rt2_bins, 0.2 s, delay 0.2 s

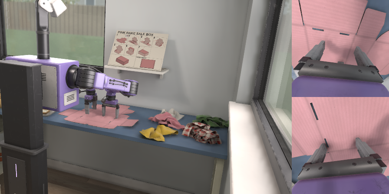R 540 -151 15, 1 0 -100, -3 100 0, 93. L 514 -6 40, 7 0 -100, 100 3 7, 94. Base. Camera -1034 -937 629, 92 31 -25, 33 -94 7

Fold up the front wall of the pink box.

0 128 128 128 128 128 128 0 111 127 145 128 128 128 0 128 128 128
